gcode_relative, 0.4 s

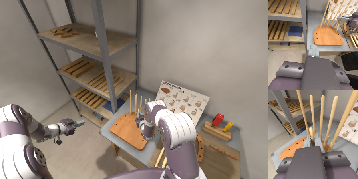R 554 -174 994, 94 2 -33, 5 -100 8, 15. L 511 224 1074, 50 -65 -57, -81 -59 -3, 0. Base. Camera 24 -17 1774, 71 -16 -69, -22 -98 0

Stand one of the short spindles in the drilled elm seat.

T1 G91 G1 X69.6 Y66.0 Z-3.4 A4.2 B-13.8 C4.9 S0.0
T2 G91 G1 X0.1 Y0.3 Z-0.1 A0.0 B0.0 C0.0 S0.4
